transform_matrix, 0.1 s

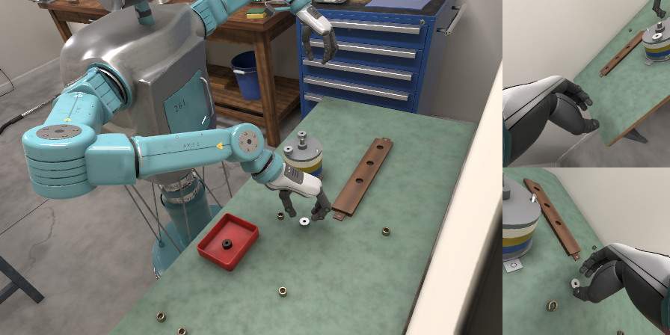R 562 -239 43, 0 0 -100, 98 19 0, 30, tips 15 24 125, 24 69 125, 7 70 125. L 470 230 170, 0 0 -100, -97 25 0, 30, tips 15 -24 125, 23 -70 126, 6 -69 125. Base. Camera 722 -700 606, -38 66 -65, 91 39 -14
right matrix: -0.195 0.981 0.000 0.562 0.981 0.195 0.000 -0.239 0.000 0.000 -1.000 0.043; gripper: 0.030; thumb: 0.015 0.024 0.125; index: 0.024 0.069 0.125; middle: 0.007 0.070 0.125
left matrix: -0.247 -0.969 -0.002 0.470 -0.969 0.247 -0.001 0.230 0.002 0.001 -1.000 0.170; gripper: 0.030; thumb: 0.015 -0.024 0.125; index: 0.023 -0.070 0.126; middle: 0.006 -0.069 0.125
base: 0.000 0.000 0.000

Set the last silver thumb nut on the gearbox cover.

right matrix: -0.194 0.981 0.000 0.562 0.981 0.194 0.000 -0.238 0.000 0.000 -1.000 0.031
left matrix: -0.247 -0.969 -0.002 0.470 -0.969 0.247 -0.001 0.230 0.002 0.002 -1.000 0.170; index: 0.023 -0.070 0.125; middle: 0.006 -0.070 0.125
